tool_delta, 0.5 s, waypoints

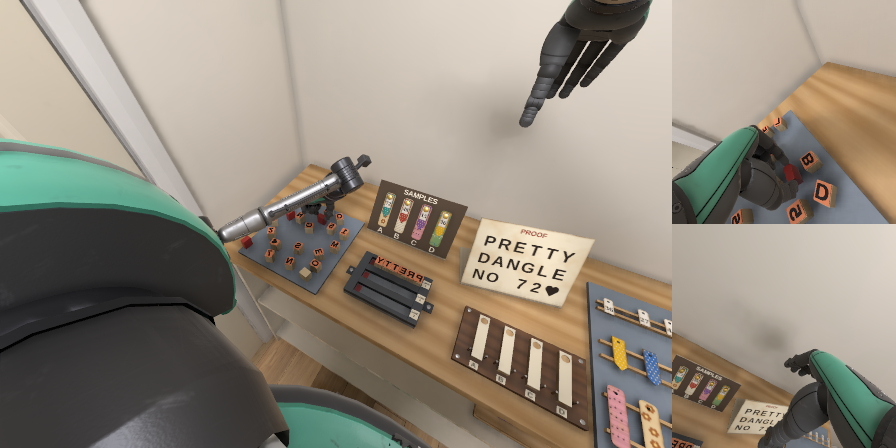R 281 165 376, 0 100 0, 60 0 80, 96, tips 15 -12 123, 21 106 124, 4 106 125, -13 107 122, -28 104 102. L -59 541 529, 0 100 1, 80 0 -60, 13, tips 15 -26 124, 15 -65 126, 7 -44 74, -10 -40 66, -21 -39 60. Base. Head 37 46. Camera 1389, -2 74 67, 100 3 0

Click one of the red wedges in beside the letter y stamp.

R500500500 L501500506500500500487t502479493i503522492m500500497r500500497l500500498 B500500500
